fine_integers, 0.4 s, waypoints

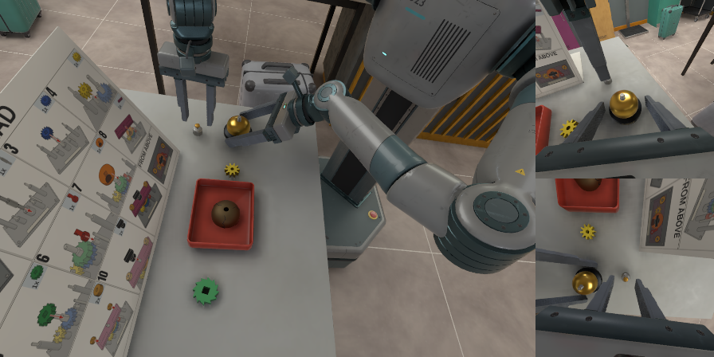R 557 -278 57, 0 0 -100, 61 -79 0, 48. L 477 -216 19, 35 -68 -64, -89 -45 0, 93. Base. Camera 856 138 553, -50 -30 -81, -69 71 16
55701,-27840,5709,29730,10091,32,4809,47748,-21630,1861,21354,-13090,9932,9264,0,0,0

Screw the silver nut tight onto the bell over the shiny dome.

55687,-27863,5085,29734,10094,30,4809,47732,-21653,1840,21376,-13100,9911,6274,2,-6,-1
